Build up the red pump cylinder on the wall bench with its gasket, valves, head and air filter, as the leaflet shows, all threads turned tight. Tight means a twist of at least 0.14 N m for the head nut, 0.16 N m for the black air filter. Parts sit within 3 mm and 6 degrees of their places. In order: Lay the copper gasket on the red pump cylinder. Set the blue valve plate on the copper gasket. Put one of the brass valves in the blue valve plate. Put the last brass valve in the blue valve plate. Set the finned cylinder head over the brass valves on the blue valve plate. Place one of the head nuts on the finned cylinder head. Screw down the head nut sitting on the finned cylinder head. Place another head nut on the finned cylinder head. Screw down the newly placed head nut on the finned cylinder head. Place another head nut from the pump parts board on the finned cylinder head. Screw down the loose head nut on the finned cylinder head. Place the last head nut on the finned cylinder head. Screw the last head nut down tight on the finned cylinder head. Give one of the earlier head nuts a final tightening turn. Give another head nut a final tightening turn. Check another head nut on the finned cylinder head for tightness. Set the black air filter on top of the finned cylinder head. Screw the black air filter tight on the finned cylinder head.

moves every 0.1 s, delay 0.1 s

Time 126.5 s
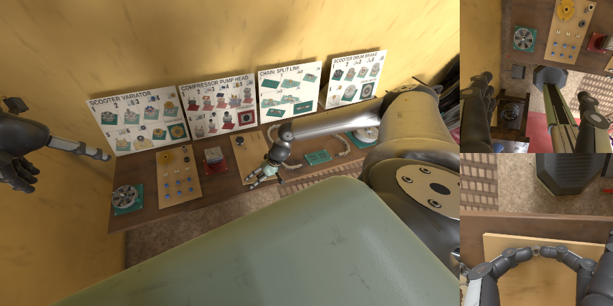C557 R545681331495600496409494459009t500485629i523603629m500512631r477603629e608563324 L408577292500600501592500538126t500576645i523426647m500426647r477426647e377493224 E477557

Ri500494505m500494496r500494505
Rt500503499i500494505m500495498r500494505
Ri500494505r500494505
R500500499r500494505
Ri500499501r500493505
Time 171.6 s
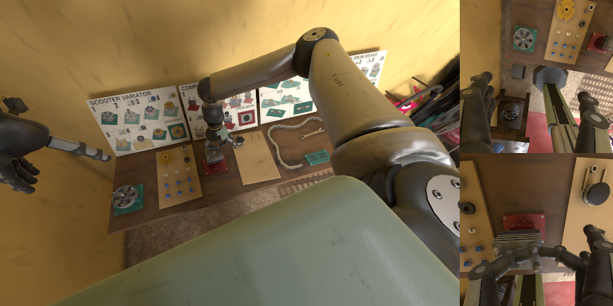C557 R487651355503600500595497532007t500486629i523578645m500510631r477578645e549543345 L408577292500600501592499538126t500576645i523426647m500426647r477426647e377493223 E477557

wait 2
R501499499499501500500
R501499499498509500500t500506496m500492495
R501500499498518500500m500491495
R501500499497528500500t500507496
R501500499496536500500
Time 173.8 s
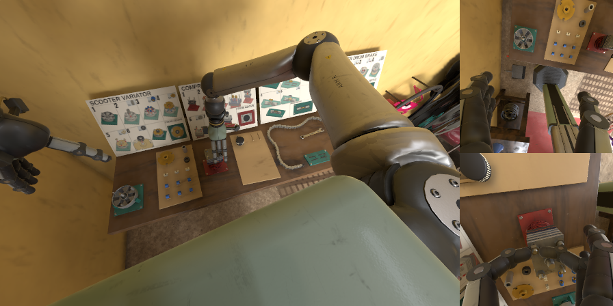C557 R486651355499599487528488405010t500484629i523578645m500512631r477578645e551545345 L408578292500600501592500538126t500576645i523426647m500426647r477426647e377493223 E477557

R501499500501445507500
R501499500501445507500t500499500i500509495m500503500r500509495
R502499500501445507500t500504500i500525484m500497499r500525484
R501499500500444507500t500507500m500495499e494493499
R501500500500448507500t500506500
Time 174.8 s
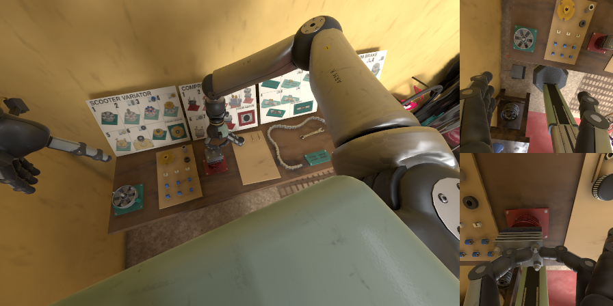C557 R487651355499599487597504524008t500486628i523602630m500511630r477602630e548539344 L408578292500600501592499538126t500576645i523426647m500426647r477426647e377493223 E477557

R501499498500556493500t500503499i500495504m500495498r500495504
R500499498500556493500t500504498i500494505m500494497r500494505
R500500499499555493500t500505498i500494505m500493497r500494505e501511501
R501500499499554493500t500506498i500493505m500492496r500493505
R501500498500555493500i500496503m500491496r500496503
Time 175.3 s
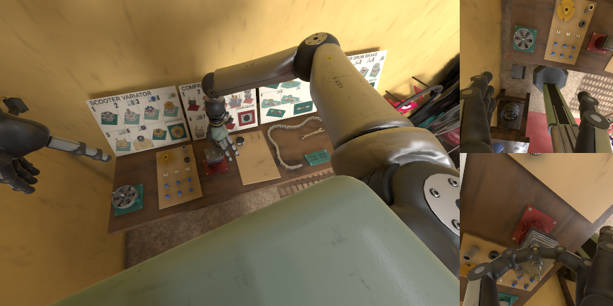C557 R486651355499599487571492430007t500485628i523594636m500510630r477594636e551546345 L408577292500600501592500538126t500576645i523426647m500426647r477426647e377493223 E477557

R501500498499556493500m500491495e500510501
R501500498499552493500t500504498i500499501m500494496r500499501e496502500
R501500498499540494500t500502499i500499500m500498499r500499500
R501500498500520497500t500500499i500500499m500501500r500501500
R502499498500489502500t500499500i500501499
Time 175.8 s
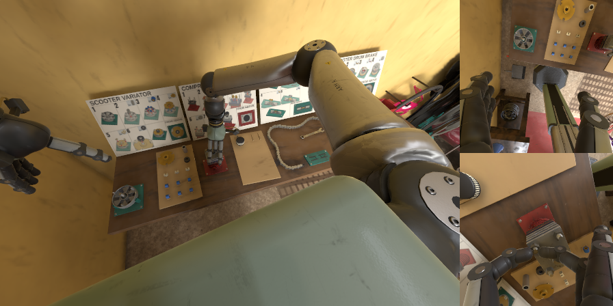C557 R486651355499599487484487402007t500485629i523589640m500510631r477589640e552549345 L408578292500600501592500538126t500576645i523426647m500426647r477426647e377493223 E477557

R502499498500460505500m500502500e495489501
R502499498500447507500t500498500i500500501m500502500
R501499499501444507500t500497500i500500501m500504500
R501500499501444507500t500497499
R500499500500444507500e491486499
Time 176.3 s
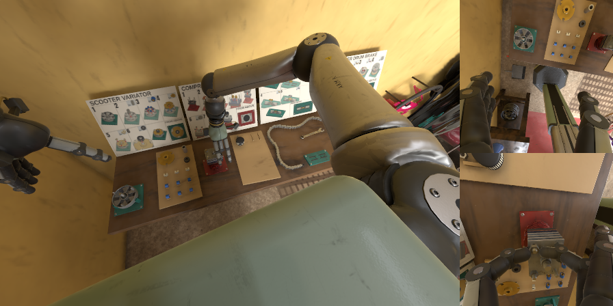C557 R486651354499599487547489412012t500483629i523591639m500513631r477590639e551545345 L408578292500600501592500538126t500576645i523426647m500426647r477426647e377493223 E477557

R501499500500445507500t500499500i500504497m500502500r500505496
R501499500501445508500t500503501i500514489m500498500r500512490
R501500500501445508500t500506501m500496500
R501500500500449507500e494496499
R501499500500467504500t500501500i500504496m500499500
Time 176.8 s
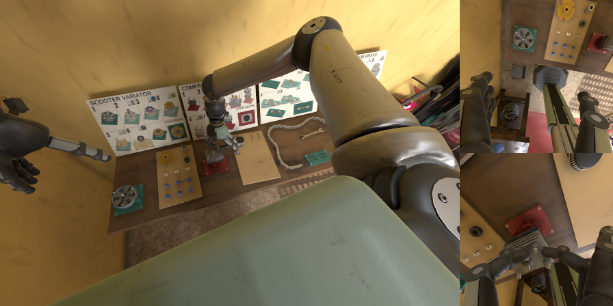C557 R486651355499599487600501496013t500483629i523599633m500513631r477599632e548538344 L408578292500600501592500538126t500576645i523426647m500426647r477426647e377493223 E477557

Rt500501499i500500499m500497498r500500501
Rt500501498i500497502m500495497r500498502
Rt500503498i500494505m500495497r500495504
R501499499500503500500i500496503m500495498r500494505
R501499498500515498500i500495504m500494497r500494505
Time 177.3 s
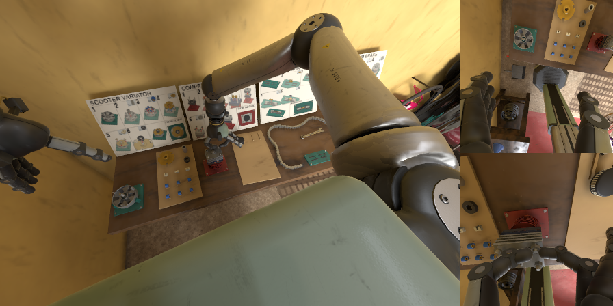C557 R486651355499599487597504524008t500486628i523598633m500511630r477599632e547538344 L408577292500600501592500538126t500576645i523426647m500426647r477426647e377493223 E477557

R501499498500530496500t500504498i500495504m500493497r500495504
R501500498500543495500t500505498r500494505
R501500498500552494500i500494504m500492496r500495504
R501500498499555493500t500506497i500494504m500491495
R501500498499556493500i500494504m500490494r500499500
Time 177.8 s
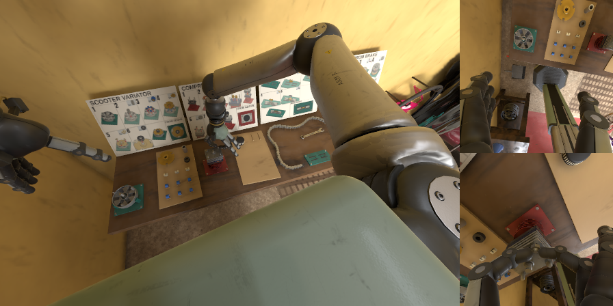C557 R486651355499599487594497465007t500486629i523592637m500511630r477592638e550542345 L408577292500600501592499538126t500576645i523426647m500426647r477426647e377493223 E477557

R501500498499556493500t500507497i500493504m500489494r500500499
R501500498499555492500t500506497i500493504m500490494r500498501
R501500498499555492500r500493504e498511500
R501500498500552493500t500504498m500493496r500495503e497503501
R501500498500540495500t500501500i500501499m500498499r500500499e497499501
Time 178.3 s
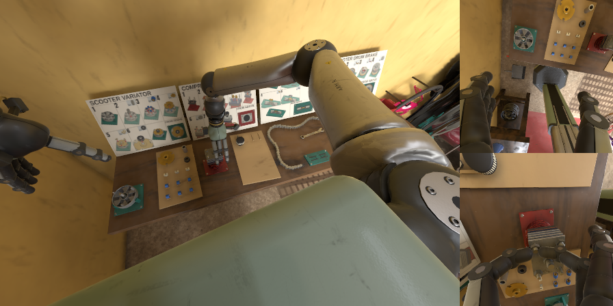C557 R486651355499599487516487402007t500486629i523583643m500511631r477588640e552549345 L408577292500600501592499538126t500576645i523426647m500426647r477426647e378493223 E477557

R501499498500521497500t500499500i500503498m500501500r500504497
R502499497500489502500r500505497
R501499498500460506500t500499500m500502500
R501500499500447507500t500499500m500502500
R501499499501444507500t500497499m500504500e492486499
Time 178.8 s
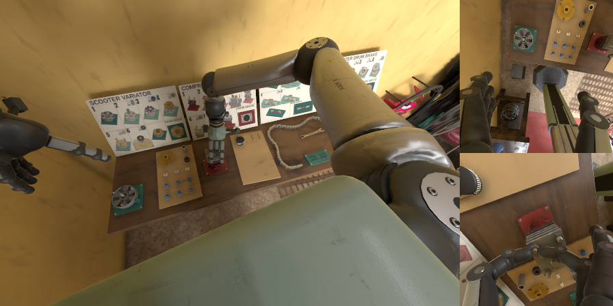C557 R486651354499599487506487401010t500484629i523585642m500511631r477590638e552548345 L408577292500600501592500538126t500576645i523426647m500426647r477426647e377493223 E477557

R501499499501444507500
R501499499501444507500t500497499
R501499500500445507500t500499500i500508495m500502500r500505497
R501499500500445507500t500503501i500518488m500498500r500512491e489486498
R501499501501444508500t500506501m500495500e491490498
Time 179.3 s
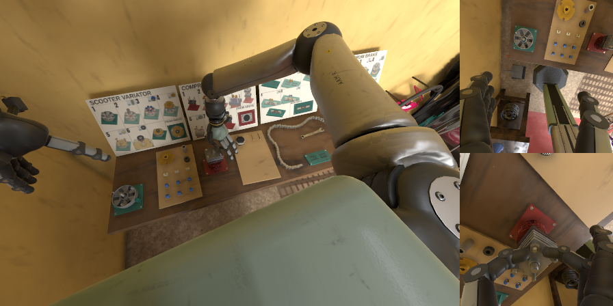C557 R486651355499599487590495456016t500481628i523586641m500515631r477592638e549540345 L408577292500600501592499538126t500576645i523426647m500426647r477426647e378493223 E477557

R501500500501448507500e495496499
R501500499500461505500t500501500m500499500
R501499499500479503500t500502498i500500499m500495497r500499501e501505501
R501500499500511499500i500499501r500497503
R501501499500540495500t500503498i500498501m500495497r500496503
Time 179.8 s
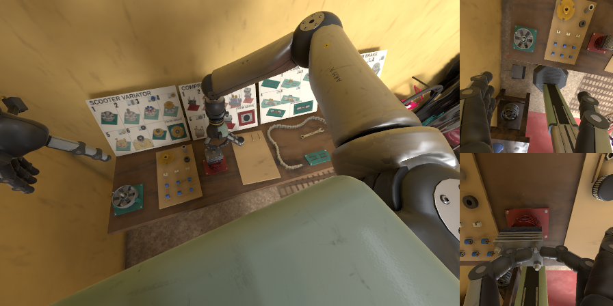C557 R486651355499599487594505533008t500485629i523601631m500512631r477602630e547538344 L408577292500600501592500538126t500576645i523426647m500426647r477426647e378493223 E477557

R501500499500554493500i500499501m500495498
R501500499500556493500t500503499i500498501m500494497r500498502
R501500499500556493500t500504499i500495504m500493497r500499500
R501500498499556493500t500505498m500492496e502512500
R501500498499555493500i500494504m500491495r500499500
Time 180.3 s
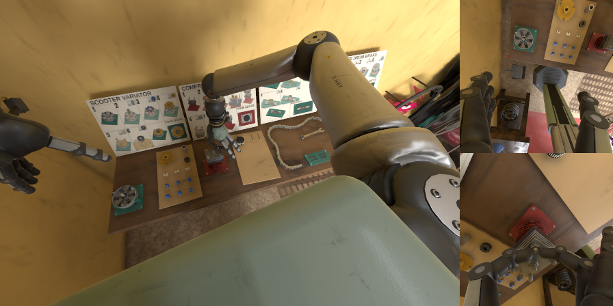C557 R486651355499599487584494446007t500486628i523597634m500511630r477595636e551546345 L408578292500600501592499538126t500576645i523426647m500426647r477426647e377493223 E477557

R501500498499555493500t500506497i500495503m500490495
R501500498499555493500t500507497i500495503m500489494r500501499e500509500
R501500498499553493500t500505497i500496502m500492495r500502499e496501501
R501500498500540494500t500502499i500501500m500497498r500502499
R501499498500521497500t500499500i500503498m500501500
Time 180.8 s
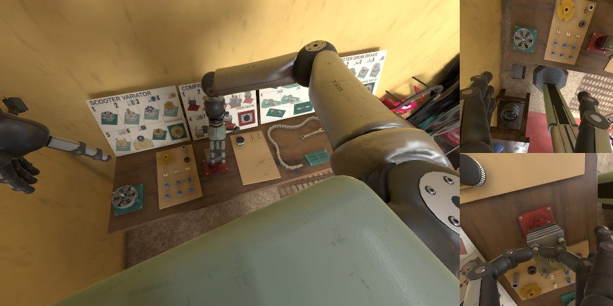C557 R486651355499599487497487401007t500486629i523589639m500510631r477589640e552550345 L408577292500600501592500538126t500576645i523426647m500426647r477426647e377493223 E477557

R502499498500489502500i500503498
R502499498500460505500t500499500m500502500
R501499498500447507500t500499500m500502500e493485500
R500499499500445507500t500497500m500504500
R501499499501444507500t500497500
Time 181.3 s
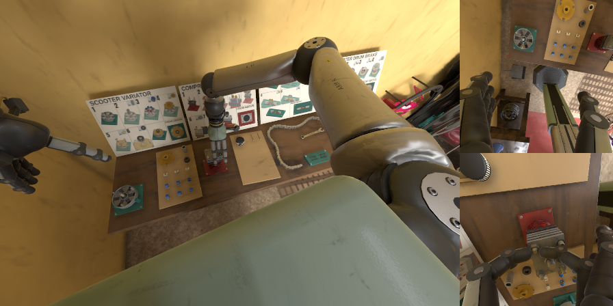C557 R486651354499599487527488405010t500484629i523592638m500512631r477591639e551547345 L408577292500600501592500538126t500576645i523426647m500426647r477426647e377493223 E477557

R501499499501445507500i500501499m500503500r500501499
R501499500500445507500t500499500i500506496m500502500r500506495
R501499500500445507500t500503500i500511492m500498500r500512490
R502500501501445508500t500504500
R501500500500447507500t500506498i500503497m500492496r500505496e495494499
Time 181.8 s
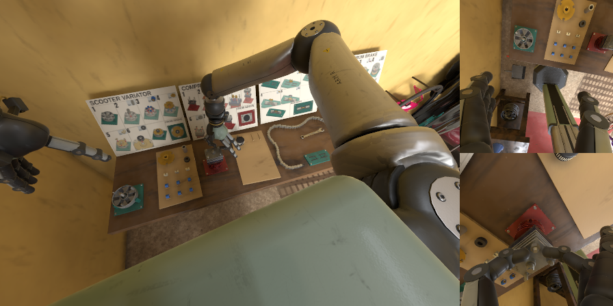C557 R486651355500599487597497476016t500482629i523597634m500515631r477596635e548540344 L408577292500600501592500538126t500576645i523426647m500426647r477426647e377493223 E477557

R501500500500460505500t500501500i500502498m500499500r500502498
R501500499500480503500t500503501m500498501
R501499499500512499500t500504498i500499501m500492496r500498501
R501499498500540495500t500501499i500496504m500496498r500496504
R501500498500553493500t500503498i500495504m500494497
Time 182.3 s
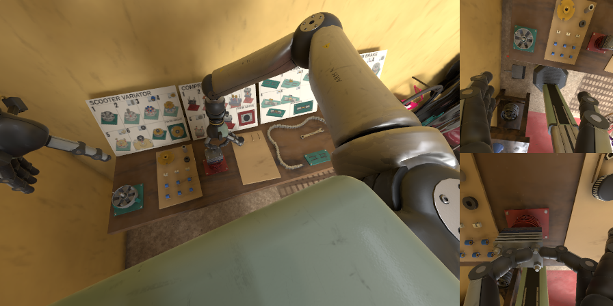C557 R486651355499599487597504524007t500486629i523602630m500511630r477601630e547538344 L408577292500600501592499538126t500576645i523426647m500426647r477426647e378493223 E477557

R500500498500555493500m500494497r500495504
R500500498500555493500t500504498i500497502m500493497r500497502
R500500498499554493500i500495504m500492496r500498501
R500500498499555493500t500505498i500494504m500491496r500495503e500509501
R500500498500556493500t500506497i500493505m500490495r500493505
